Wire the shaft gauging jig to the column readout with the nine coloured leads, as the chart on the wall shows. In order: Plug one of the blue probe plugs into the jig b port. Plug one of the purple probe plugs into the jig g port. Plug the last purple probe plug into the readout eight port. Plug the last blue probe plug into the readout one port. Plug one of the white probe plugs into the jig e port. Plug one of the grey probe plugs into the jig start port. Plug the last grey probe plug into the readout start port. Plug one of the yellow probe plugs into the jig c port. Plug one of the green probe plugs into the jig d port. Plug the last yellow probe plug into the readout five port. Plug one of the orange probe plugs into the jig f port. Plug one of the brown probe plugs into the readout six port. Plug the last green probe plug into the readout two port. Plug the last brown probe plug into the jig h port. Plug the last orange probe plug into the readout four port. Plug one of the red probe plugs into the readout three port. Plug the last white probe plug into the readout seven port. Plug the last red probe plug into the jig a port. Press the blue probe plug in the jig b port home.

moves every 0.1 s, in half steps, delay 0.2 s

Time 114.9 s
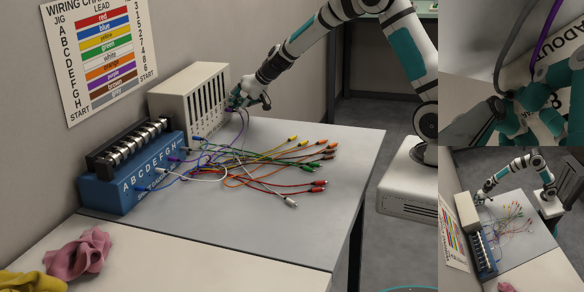C526 R500654646439573530434432532023t500528600i526492608m513508639r487509640l474491608e596553564

Rm504510505r496509505
Rm501506505r499505504
Rm498502503r502501503
Rm498501503r502501503
hold
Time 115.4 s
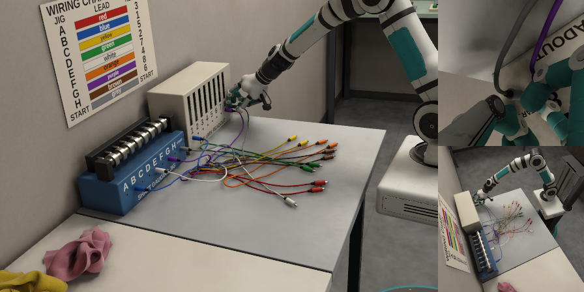C526 R500654646439573530434432532035t500528600i526492608m516519644r484519644l474491608e596553564

hold
R510480493496504495500
R519462485493508490500
R523462477493516487500
R521476473493522487500
R519482472491526488500
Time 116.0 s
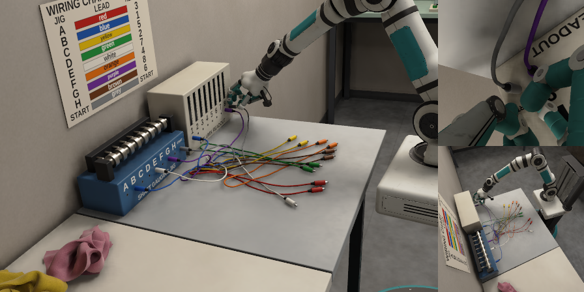C526 R503649644444577530433436537035t500528600i526492608m514520646r485520646l474491608e599550559

R521484473491526488500
R524484468490530487500
R525486461490536487500
R526488457489540489500
R532490451487546490500
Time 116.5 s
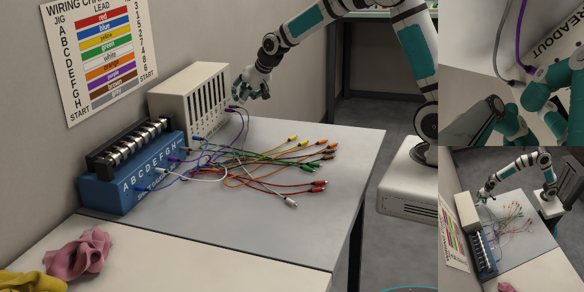C526 R509645635461585536438448558035t500528600i526492608m514520646r485520646l474491608e601546552

R538494441486554489500
R540496435484560491500
R541500433486562495500
R542502432490562497500
R543504430491562498500
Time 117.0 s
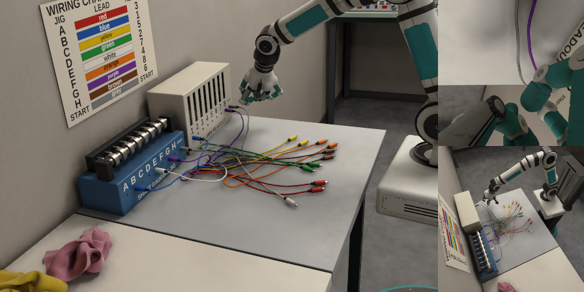C526 R518644620487592537470461587035t500528600i526492608m514520646r485520646l474491608e604544544

R542506432493564500500
R542512432497564500500
R542514432501564498500
R543516434504562498500
R543520437505562496500
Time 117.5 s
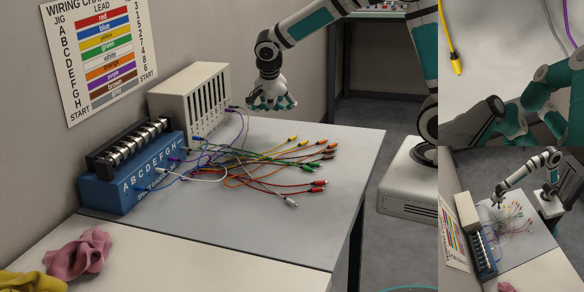C526 R530646601508594534524465590035t500528600i526492608m514520646r485520646l474491608e606542539

R541524440508562493500
R538532446510558490500
R532538454510552490500
R526540467507536490500
R517540481506514492500
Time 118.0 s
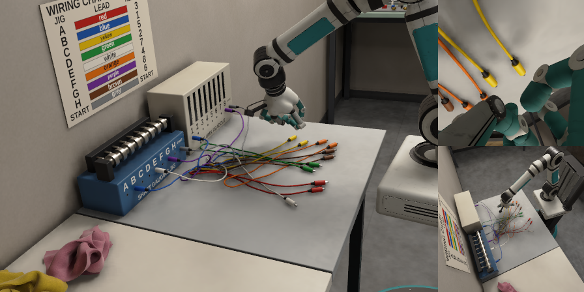C526 R541653585532590531565456561035t500528600i526492608m514520646r485520646l474491608e601543537

R509528492504502495500
R504510498501500498500
hold
hold
R502500501
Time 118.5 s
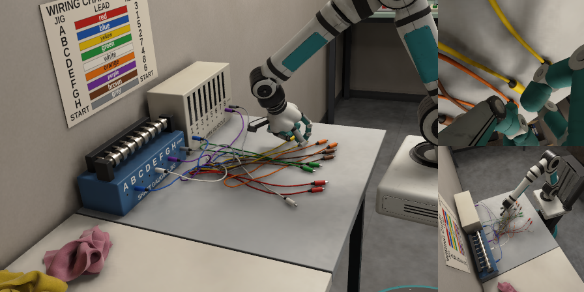C526 R544660581540586530569450552035t500528600i526492608m514520646r485520646l474491608e596545538

R502510501500502500500
R502520501
R502522501499502502500
R502518501
hold
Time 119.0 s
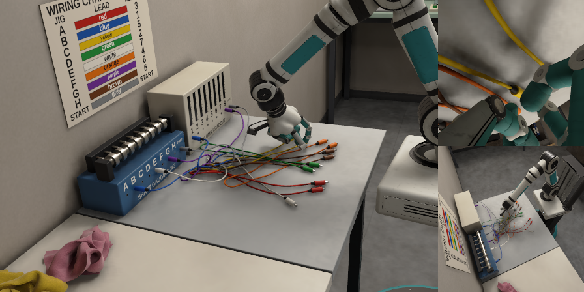C526 R543664581541587530570450551035t500528600i526492608m514520646r485520646l474491608e594546539

R504500501500500500500
hold
hold
hold
Rm495493500r505493500
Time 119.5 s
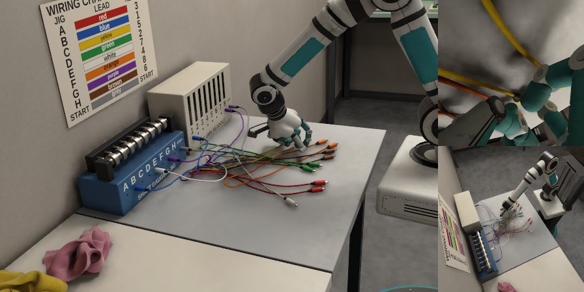C526 R544665581540587529570450551035t500528600i526492608m514520646r485520646l474491608e593546539

Rm490486492r510486492
hold
Rm490487491r510487491
Rm487490490r513490490
Rm484493490r516493490
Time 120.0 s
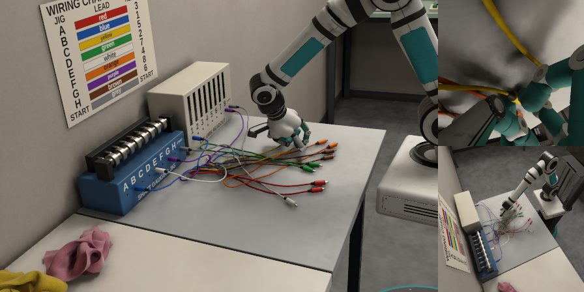C526 R544665581541587529570450551022t500528600i526492608m511509642r489509642l474491608e593546539

Rm482496490r518496490
Rm482498491r518498491
hold
hold
R512492507500498500500
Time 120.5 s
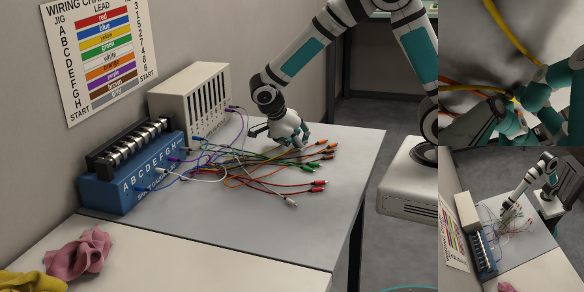C526 R544665581541587529570450551019t500528600i526492608m511505641r489505641l474491608e593546539

R526482515501496498500
R543478523502494497500
R552478527502492497500
R556478533504490495500
R556480533504490495500
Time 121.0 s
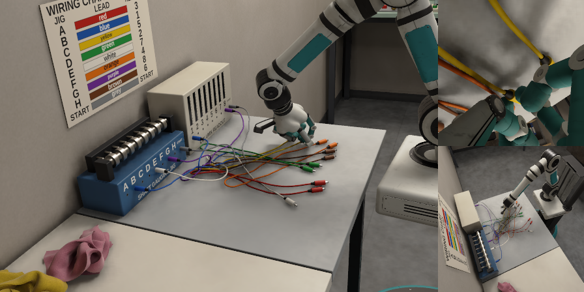C526 R551661585541586532567448553018t500528600i526492608m511505641r489505640l474491608e600544538

R557482531504490495500
R553480530504490495500
R527466513502492497500
R499450494501492498500
R469440474500480500500
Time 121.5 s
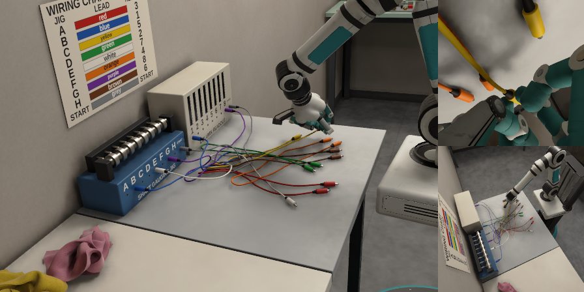C526 R564655593541583538560444558018t500528600i526492608m511505641r489505640l474491608e611541536

R449438458500468500500
R436444449500460500500
R431456445499458502500
R430466444497458500500
R427472444497460500500
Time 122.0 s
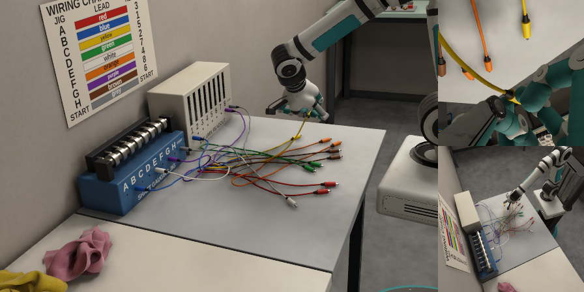C526 R549640582527583548541444573018t500528600i526492608m511505641r489505640l474491608e619539530

R423478443499460502500
R423482443499460502500
R423486443497460500500
R421490442497460500500
R421494442499460502500
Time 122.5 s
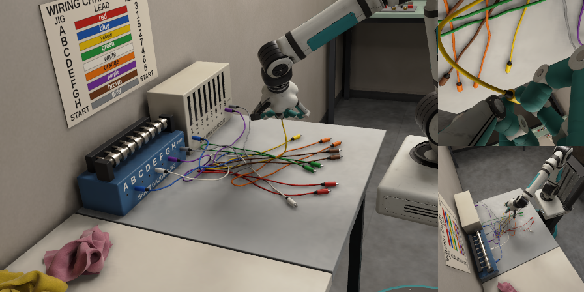C526 R527635566508584554510445583019t500528600i526492608m511505641r489505640l474491608e615540528

R420496444499460502500
R420498444499460502500
R420500444499462502500
R420504446497462500500
R420508446497460500500
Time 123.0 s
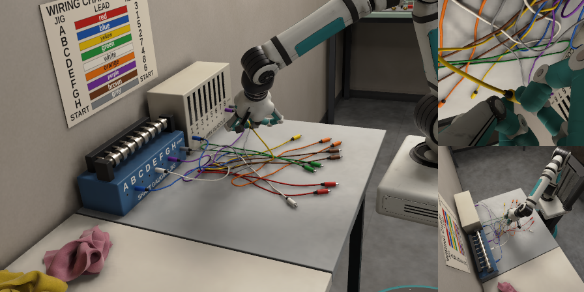C526 R506634552489584553482446582019t500528600i526492608m511505641r489505640l474491608e607541526

R420510446499460502500
R419512448499462502500
R418518450499462502500
R418520450499460502500
R418524452497460500500
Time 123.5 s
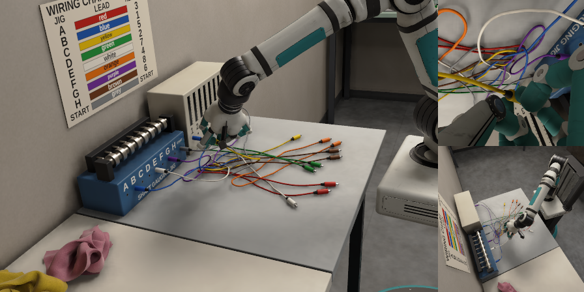C526 R480638535470585544451447569019t500528600i526492608m511505641r489505640l474491608e592546522

R418526455497462500500
R419532458499462502500
R420538459499464502500
R426542469499470502500
R434540477499478502500
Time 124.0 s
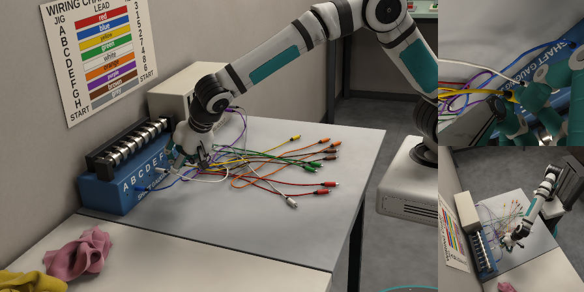C526 R456647522458585531429448548019t500528600i526492608m511505640r489506641l474491608e577556519

R450532490499488502500
R468524499
R486510502
hold
R502496501
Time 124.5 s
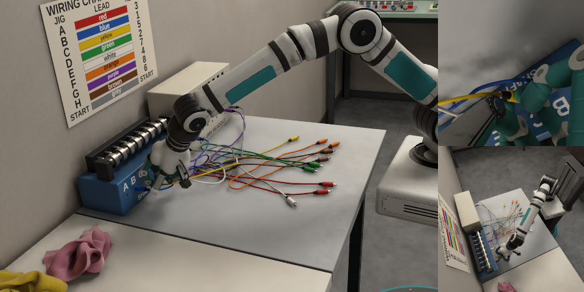C526 R444655519455585526425448541019t500528600i526492608m511504640r489507641l474491608e567564518

hold
hold
hold
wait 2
R502498501497520498500
R499498502495536496500
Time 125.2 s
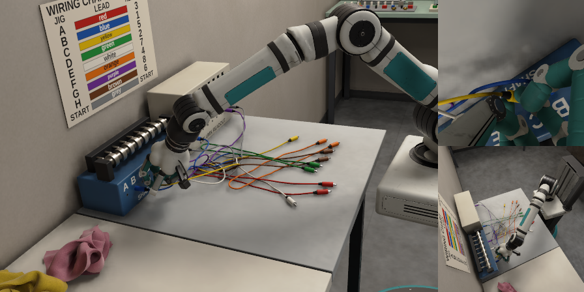C526 R444655519454585525425448541019t500528600i526492608m511504640r489507641l474491608e567564518

R496500502497526498500
R496498502
R498496503
R498496503
R495498504
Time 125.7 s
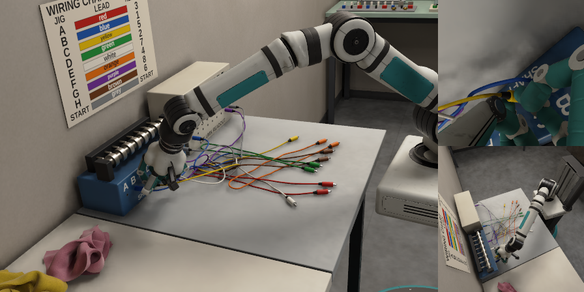C526 R443655520461587531432450554019t500528600i526492608m511504640r489507641l474491608e563568517

R494498505
R496496505502492501500
R498496503503484502500
R499496502502480504500
R497496500500480503500
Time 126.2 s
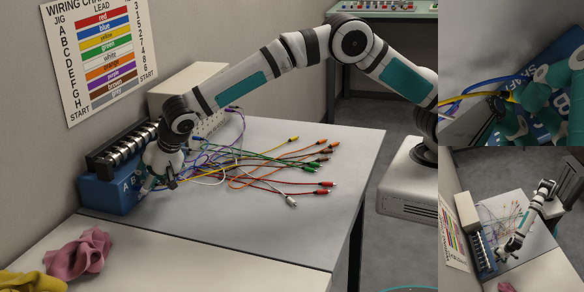C526 R442655521460586530430450551018t500528600i526492608m510503639r489507641l474491608e563569517

R496494502500480503500
R496494502502480504500
R496494502501486506500
R496496502501494506500
hold
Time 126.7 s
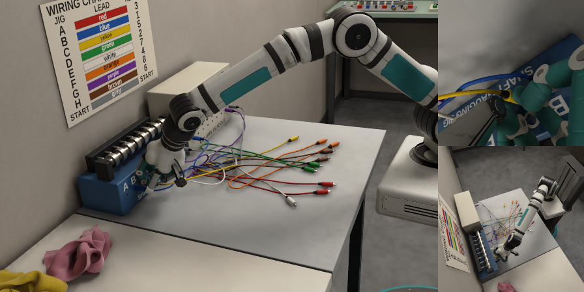C526 R441655521452585523424447537017t500528600i526492608m510502638r488504639l474491608e565565519

hold
hold
R494494501494500508500
R490494500486500515500
R489494504481500518500
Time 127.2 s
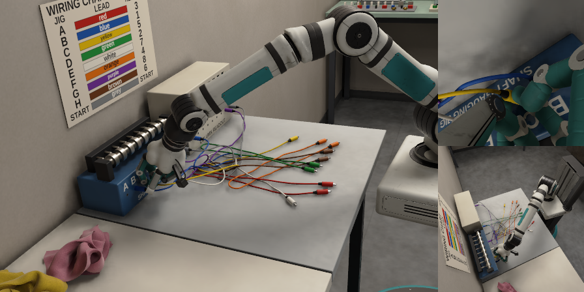C526 R440655521451584523424446537017t500528600i526492608m509501638r488503639l474491608e565565519

R490496507484500518500
R490496507504500508500
R489496501525500497500
R487494500534500491500
R489494501534500491500
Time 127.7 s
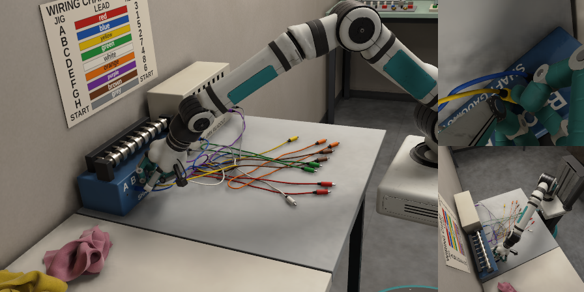C526 R439655521444580521429440538017t500528600i526492608m510499636r488499636l474491608e566564520

R489494504530500493500r519507497
R489496504522500494500
R490494507504500501500m483505496r518509498
R490494510486500509500
R490496510477500513500
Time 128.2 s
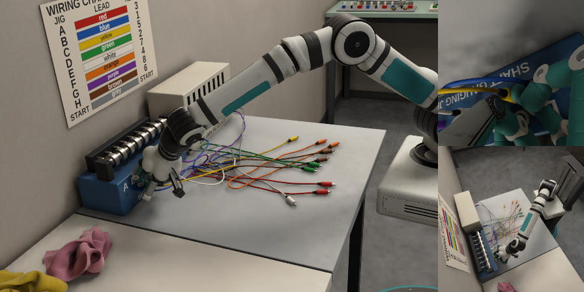C526 R437655522449577538425439526017t500528600i526492608m510498636r488497635l474491608e563569516

R491496508480500513500
R491496506488500509500
R494496505
R507498498499498502500
R518498493
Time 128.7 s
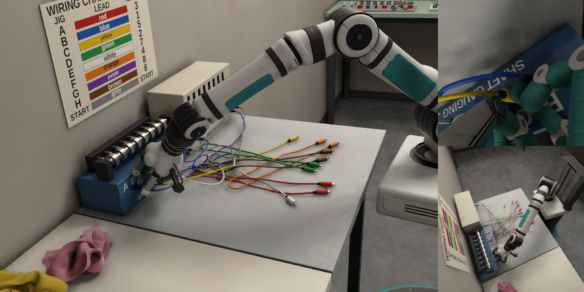C526 R437655522444578528430437534017t500528600i526492608m510498635r488497635l474491608e565566519

R515498494
R508496496
hold
hold
hold
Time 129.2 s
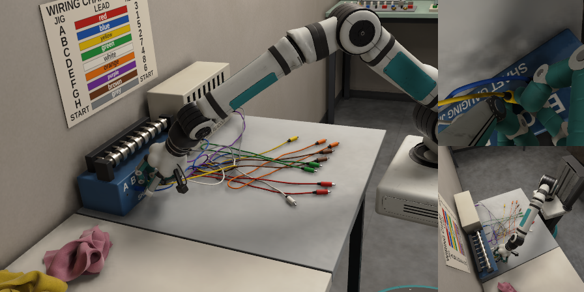C526 R439655521443578527430437534018t500528600i526492608m510505640r488504640l474491608e567564518

Rm505506500r495506500
Rm503508500r498508500
Rm502508500r500510500
R502498501m503507499r501510499
Rm506508501r500510499
Rm507507502r497508499
Rr492507501
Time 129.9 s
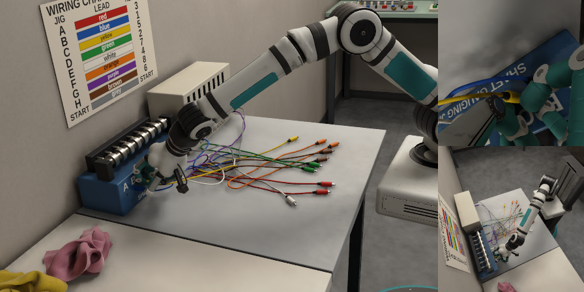C526 R439655521443578527430437534027t500528600i526492608m512513639r486514639l474491608e567564518

Rm507507503r487508504
Rm507509504r483508505
Rm508510504r485506505
Rm506511504r491505504
Rm503510503r500504504
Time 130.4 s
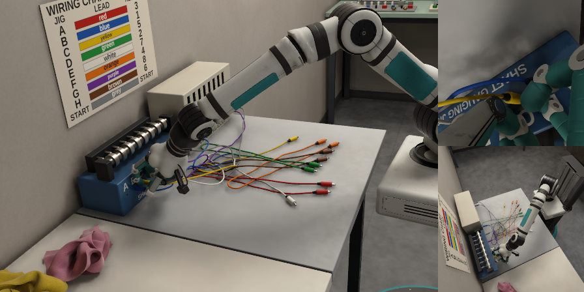C526 R440655520443578527430437534040t500528600i526492608m520518641r477518639l474491608e567564518

Rm501509503r511503503
R498494503
R502486501
R506474499
R512460497m496497498r500498497
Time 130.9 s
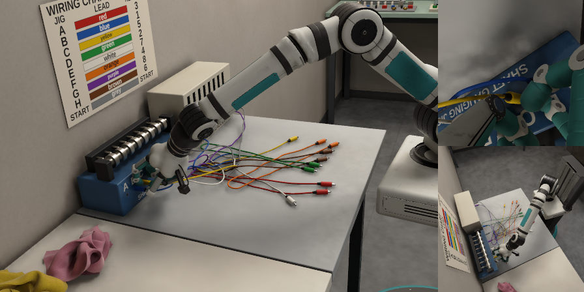C526 R440655520443577527430437533042t500528600i526492608m521520642r476520643l474491608e567564518

R514458495m494494496r497498497
R510472497m494492497r500497498
Rm496497502r503500503
R503498500m497499502r507498502
Rm498500503r506498502
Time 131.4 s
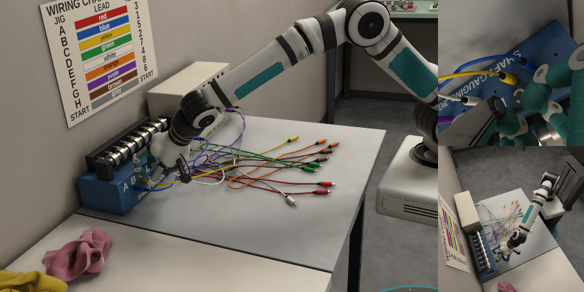C526 R442647520443578527430437534038t500528600i526492608m517518641r479519641l474491608e571560518

R504496501m499501503r503500502
R520484500498494496500r501501503
R540474498496486489500m500502502
R558472499494472485500m500501501
R569480505495460484500
